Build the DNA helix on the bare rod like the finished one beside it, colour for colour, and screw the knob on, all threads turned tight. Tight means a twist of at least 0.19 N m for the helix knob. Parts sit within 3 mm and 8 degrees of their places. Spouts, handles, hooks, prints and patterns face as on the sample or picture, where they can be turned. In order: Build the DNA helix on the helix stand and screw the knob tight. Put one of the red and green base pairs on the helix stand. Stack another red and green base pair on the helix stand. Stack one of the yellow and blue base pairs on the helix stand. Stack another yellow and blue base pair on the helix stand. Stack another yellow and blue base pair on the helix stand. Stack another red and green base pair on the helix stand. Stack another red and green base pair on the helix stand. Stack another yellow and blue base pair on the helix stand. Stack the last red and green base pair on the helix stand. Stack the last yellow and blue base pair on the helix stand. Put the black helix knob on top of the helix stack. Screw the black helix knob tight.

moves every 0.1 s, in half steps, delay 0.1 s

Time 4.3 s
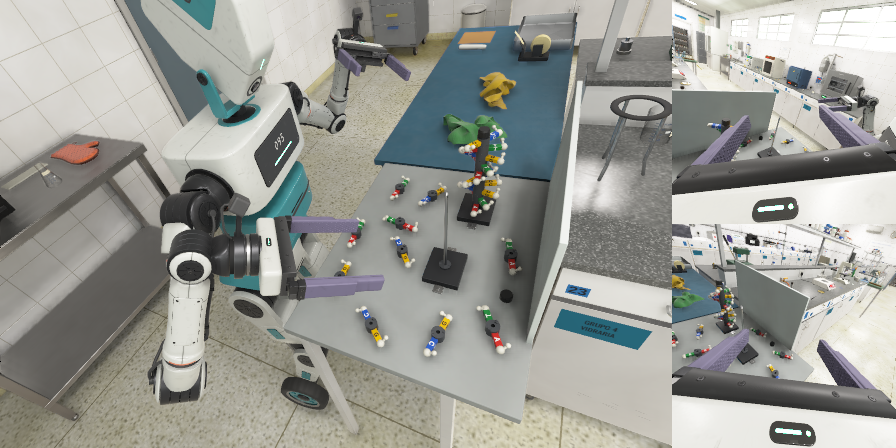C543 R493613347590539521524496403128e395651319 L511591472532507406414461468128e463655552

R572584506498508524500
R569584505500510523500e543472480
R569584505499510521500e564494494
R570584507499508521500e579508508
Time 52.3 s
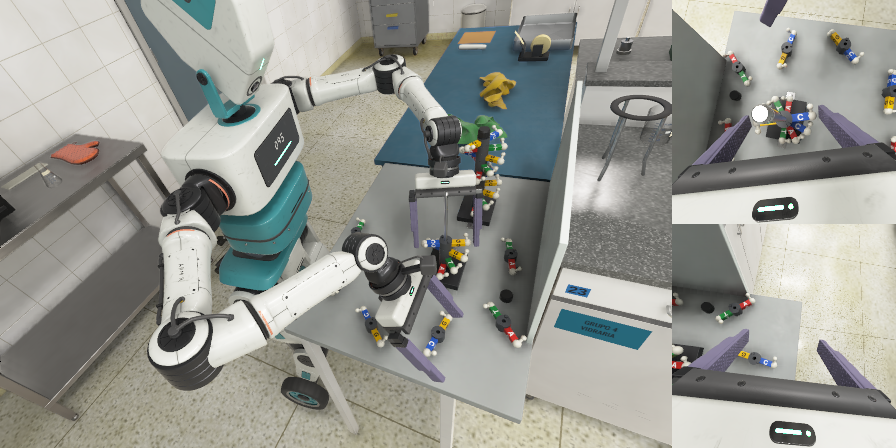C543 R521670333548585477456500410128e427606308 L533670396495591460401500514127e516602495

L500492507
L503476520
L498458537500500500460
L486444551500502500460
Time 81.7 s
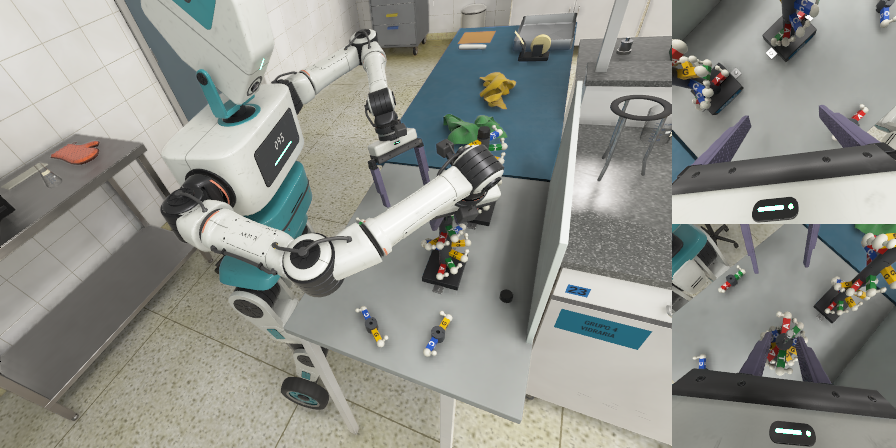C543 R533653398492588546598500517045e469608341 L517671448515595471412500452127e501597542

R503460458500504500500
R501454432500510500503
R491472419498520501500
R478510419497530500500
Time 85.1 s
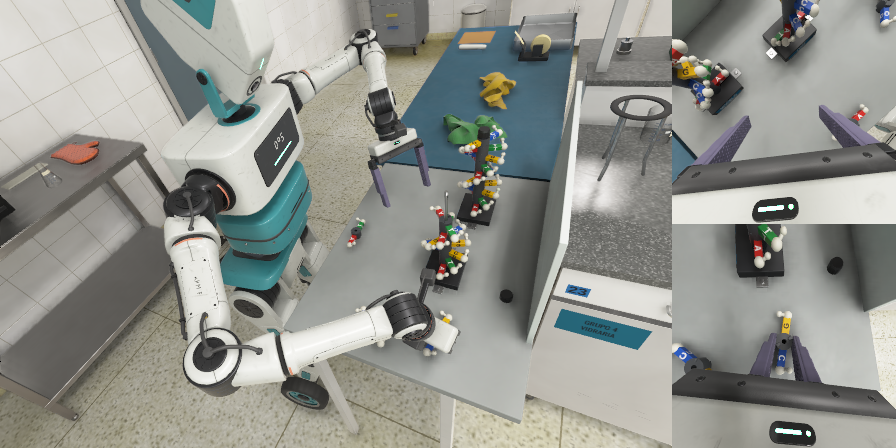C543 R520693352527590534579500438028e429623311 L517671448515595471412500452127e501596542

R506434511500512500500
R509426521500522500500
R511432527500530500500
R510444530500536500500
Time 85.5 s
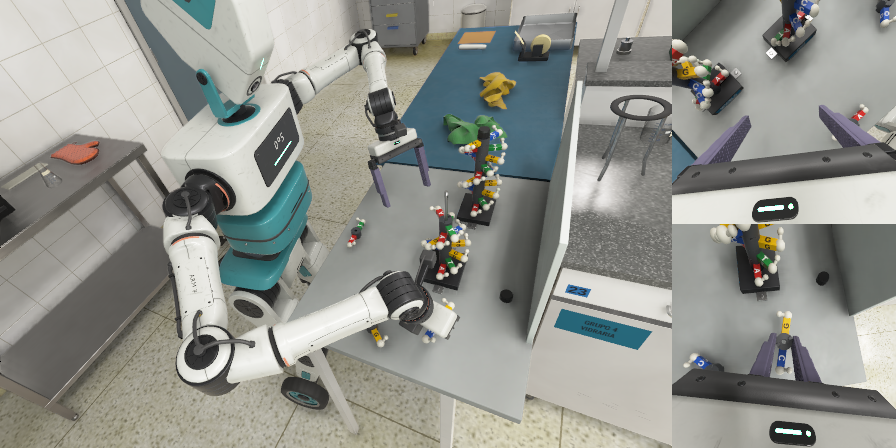C543 R521680354530590532573500432028e429618310 L517671448515595471412500452127e501596542

R513450533502536499500e514476502
R513450533502536499500
R511450532501536502500
R511452532501536502500
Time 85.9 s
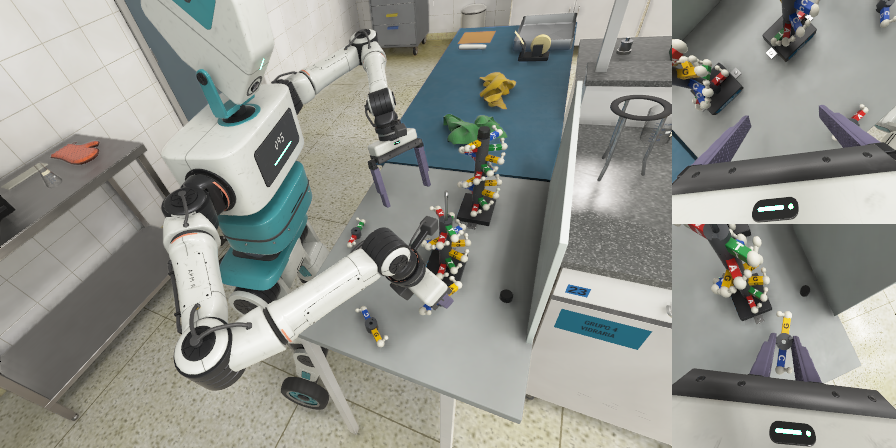C543 R524668361538590523552500415028e432614310 L517671448515595471412500452127e501597542

R511452532500536500500
R510452530500536500500
R509450531500536500500
R510452533500536500500
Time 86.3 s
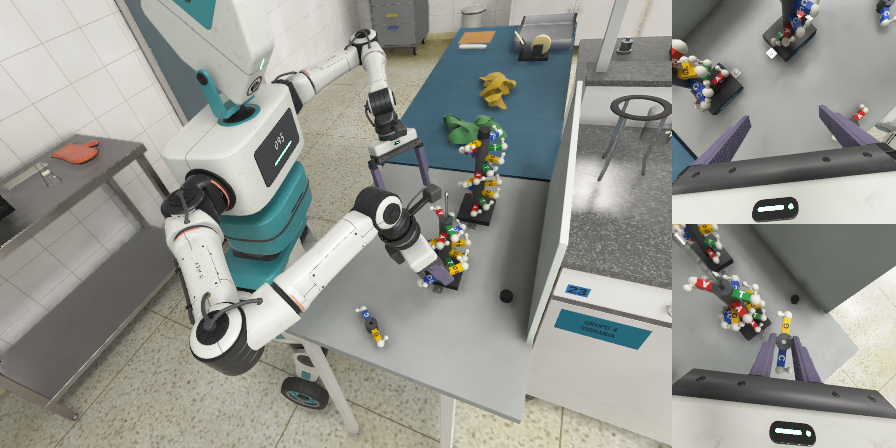C543 R526659367542590513530500405028e440609313 L517671448515595471412500452127e501596542

R510452533500538500500
R510452530500538500500
R510450530500536500500
R509452531500536500500
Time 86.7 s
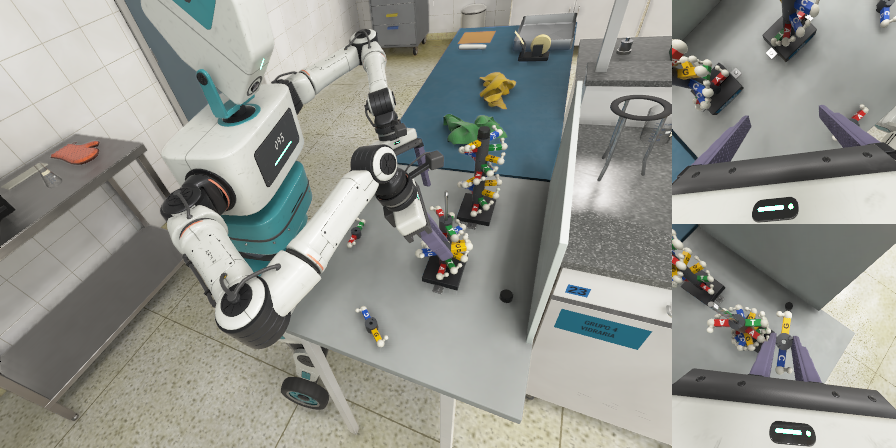C543 R528648374544590501502500400028e450603320 L517671448515595471412500452127e501596542

R507452532500536500500
R509454531502536499500
R510454533502536499500
R508454534500536500500e534444557
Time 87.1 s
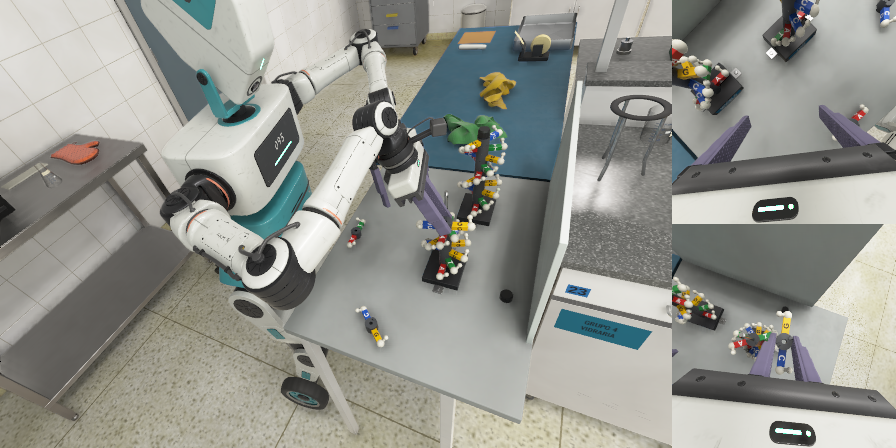C543 R530637381542590489475500403028e461596330 L517671448515595471412500452127e501596542

R507456535500536500500e523426560
R507458535500536500500e517426562
R508466537500534500500e515436566
R509476538500532500500e514448568
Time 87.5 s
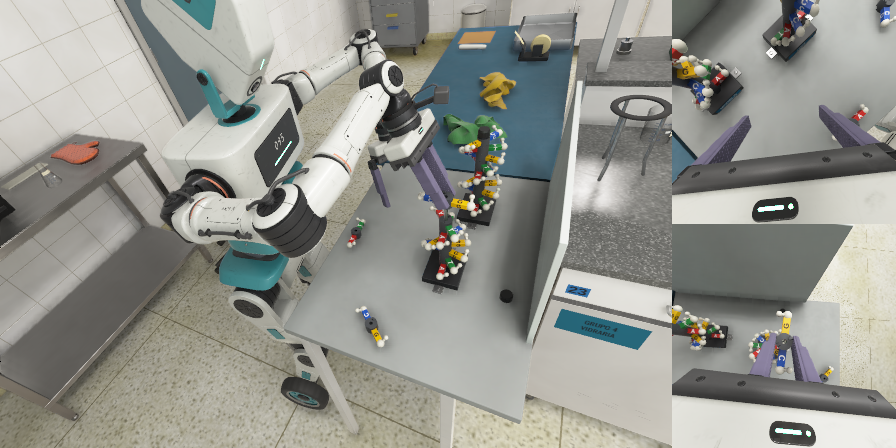C543 R531626390537590476446500416028e467582344 L517671448515595471412500452127e501596542

R507488532502524499500e511468554
R504494525502516499500e506480538
R502500513
R501500504500502500500
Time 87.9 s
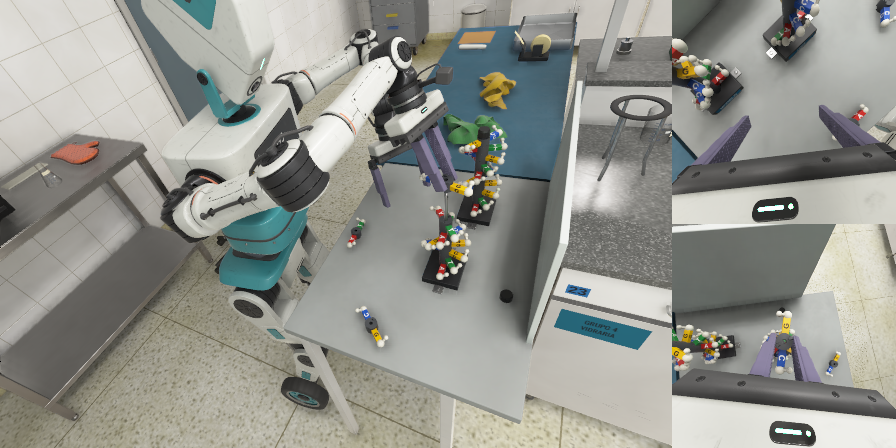C543 R533623397532590470431500428028e469573356 L517671448515595471412500452127e501597542

hold
hold
R500498500500500503500
R500496500500500507500e500488513
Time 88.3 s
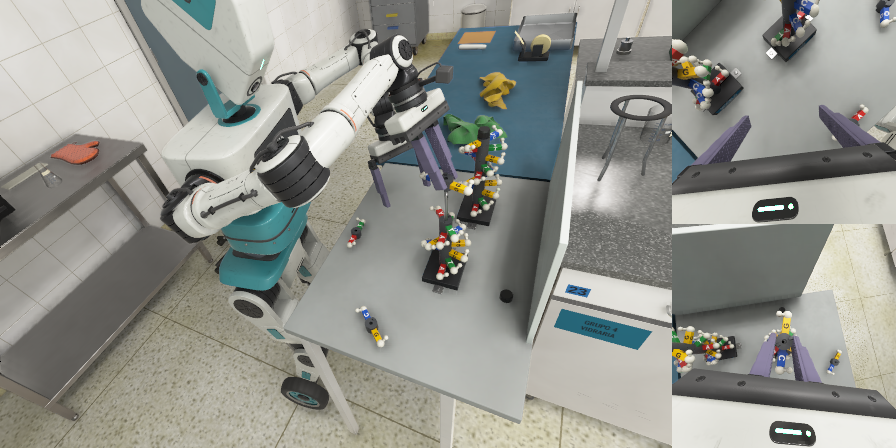C543 R533623397531590469430500429028e469573357 L517671448515595471412500452127e501597542

R500496500500500510500e498482517
R500496500499500508500
R500496500
hold
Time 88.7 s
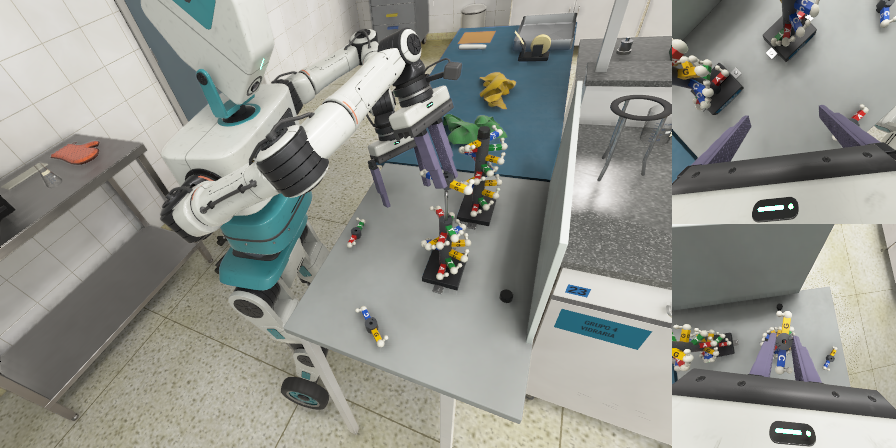C543 R533622397525592469430495429028e469571360 L517671448515595471412500452127e501596542

hold
R500514500
R500528500
R500536500
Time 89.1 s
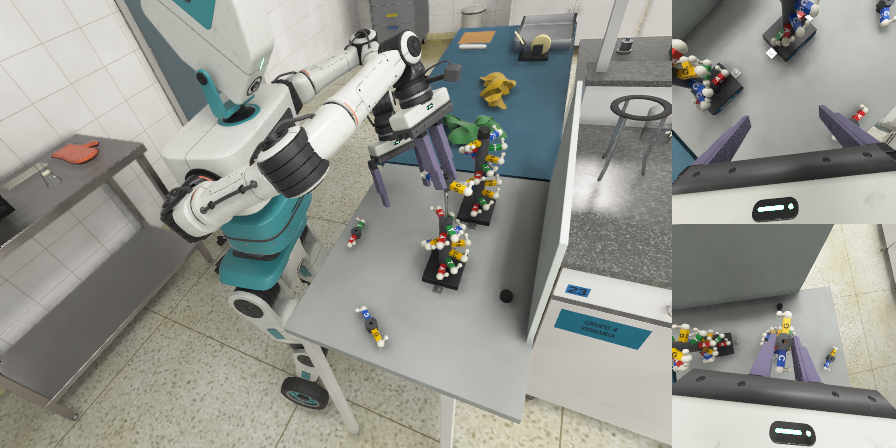C543 R533624397525592469430495429028e469571360 L517671448515595471412500452127e501596542

R500540500
R500556500
R498572501
R498568501
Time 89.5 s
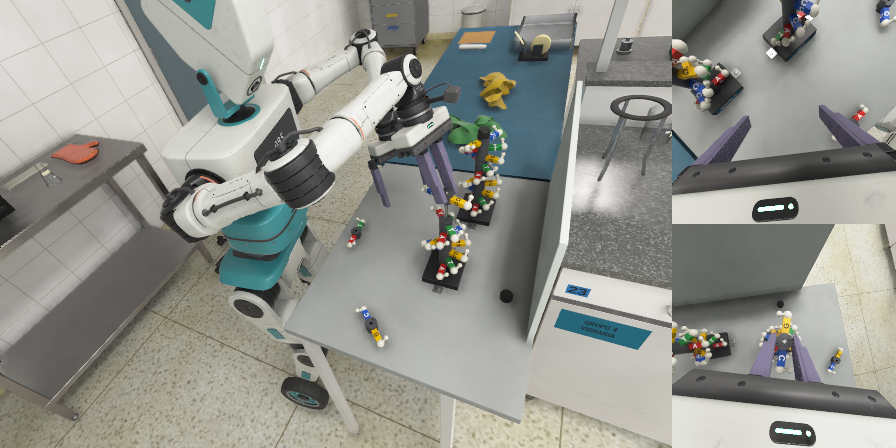C543 R533633397526591469430496429029e471575358 L517671448515595471412500452127e501596542

R498554501
R498538501
R498524501
R498510501
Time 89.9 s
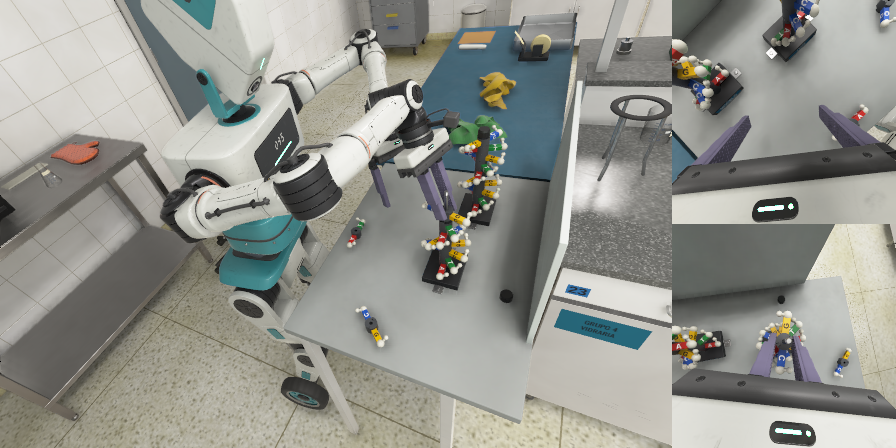C543 R533645397526591469430496429028e473581357 L517671448515595471412500452127e501596542

R498502501
hold
hold
R498500501501500502517
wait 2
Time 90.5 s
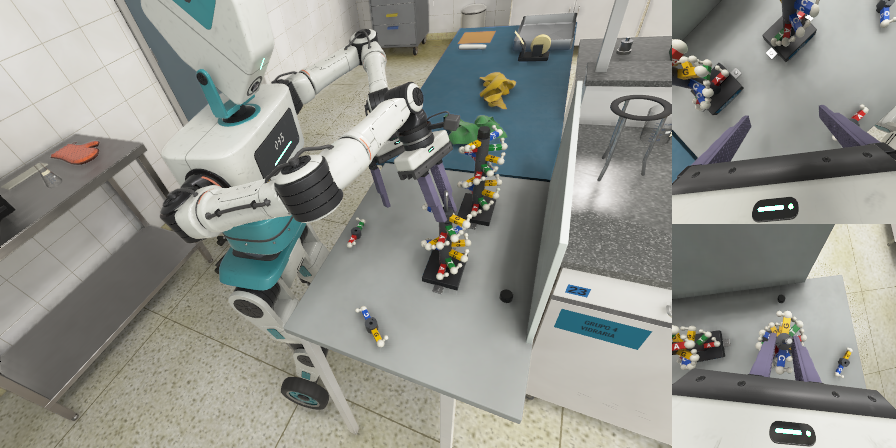C543 R533646397526592469430496429028e473582357 L517671448515595471412500452127e501596542

hold
hold
hold
R495492504
R485476514e494478509
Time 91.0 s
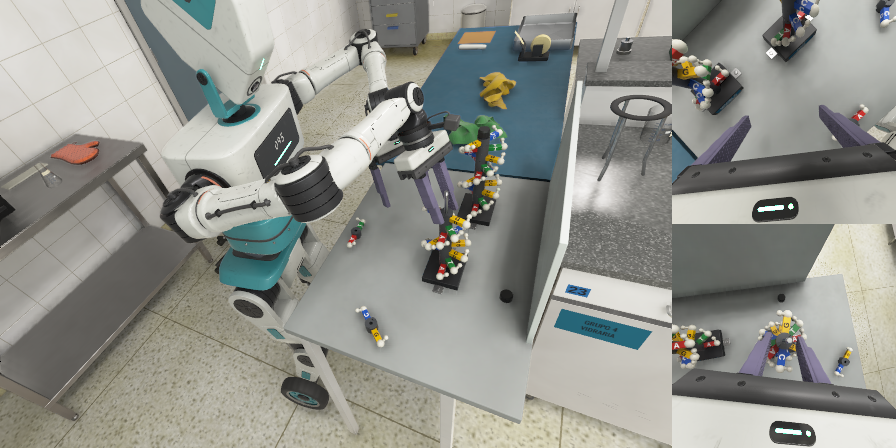C543 R533646397525592469430495429045e473582357 L517671448515595471412500452127e501596542

R471460527500496500503e493470510
R455454539500490500500
R448470544500480500500
R452500539500470500500
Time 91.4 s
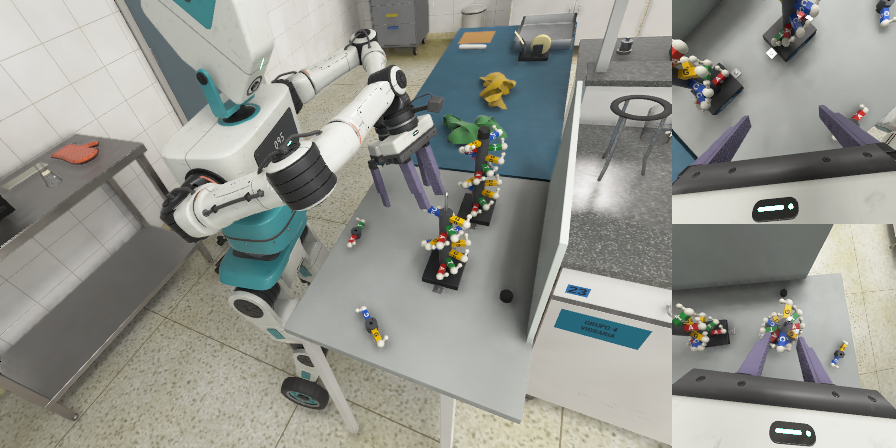C543 R525638404527592471434496425048e471576358 L517671448515595471412500452127e501596542

R457524530501466502500
R462536526503464500500
R464538525503464500500
R462538526501464502500
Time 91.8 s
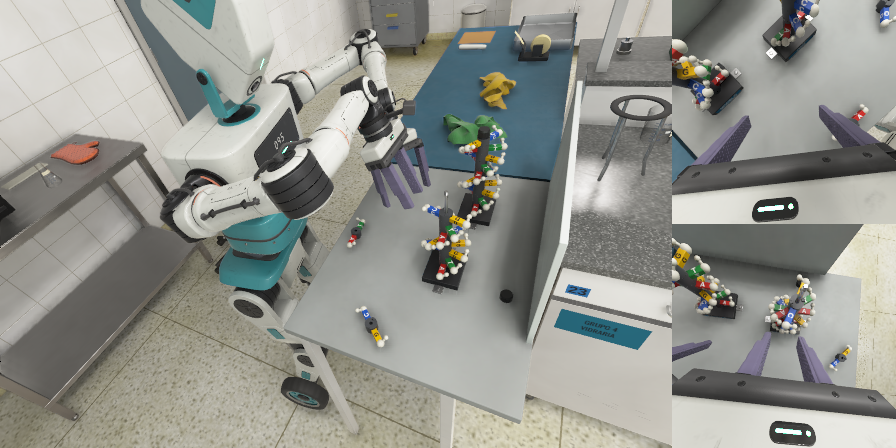C543 R516643411534592480456497410048e470577354 L517671448515595471412500452127e501596542

R462538526500464500500
R464538525500464500500
R463540523501464502500
R463540523503462500500
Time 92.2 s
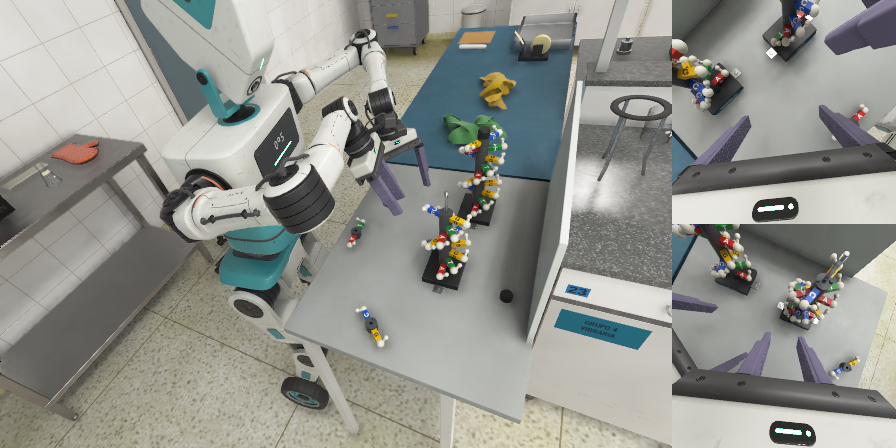C543 R509650416538592489479497402048e470581350 L517671448515595471412500452127e501596542

R461538525503462500500
R461538525501464502500
R462538526500464500500
R462540526502464499500e501518494
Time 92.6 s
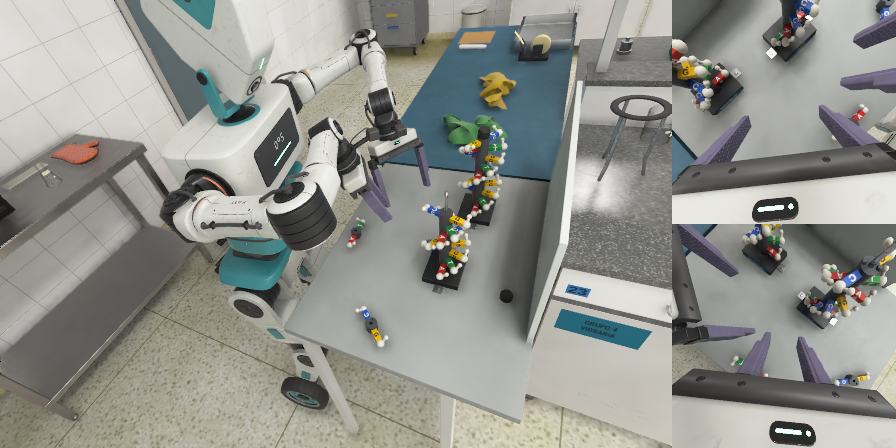C543 R499660422539592502511498401048e470586347 L517671448515595471412500452127e501596542

R461540525503464500500
R461538525501464502500
R459538526501464502500
R458538527501464502500
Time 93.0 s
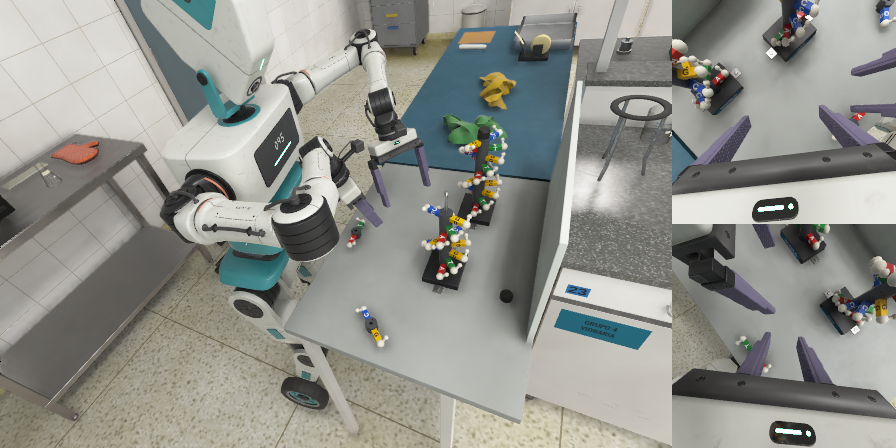C543 R491669428537592514538499407048e470590345 L517671448515595471412500452127e501597542

R458538524502464499500
R460538523502464499500
R460538523503464500500e502520499
R460536523501464502500
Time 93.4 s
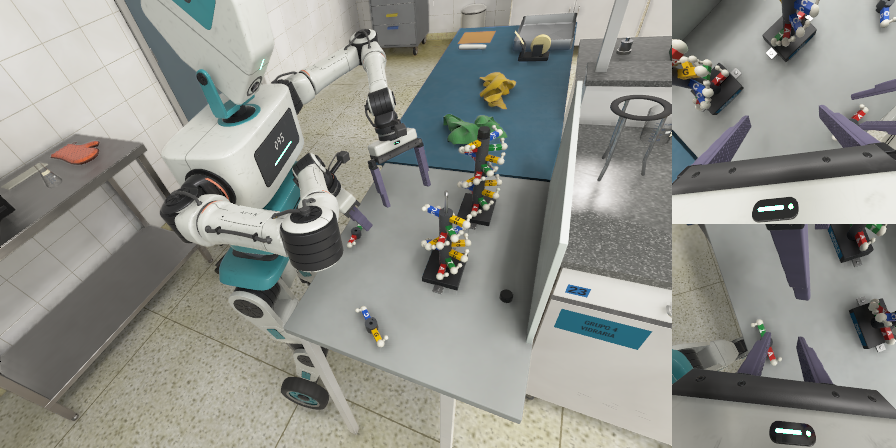C543 R482677433532591524562499421048e471597345 L517671448515595471412500452127e501597542

R465530519500470500500
R475522514500478500500
R486514508501488502500
hold
